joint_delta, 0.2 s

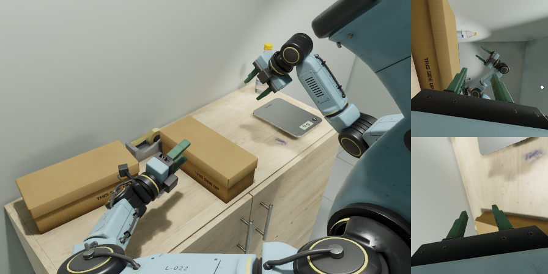R joints 40 23 -9 101 24 -102 -78, 575 -299 219, 58 1 -81, -81 -3 -58, 55. L joints 69 38 -100 79 25 45 -58, 520 45 184, 20 -98 9, -25 4 97, 55. Torso joints 362. Camera -23 504 782, 56 -56 -61, -69 -72 2

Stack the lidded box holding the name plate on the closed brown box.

L518457446448474538594500
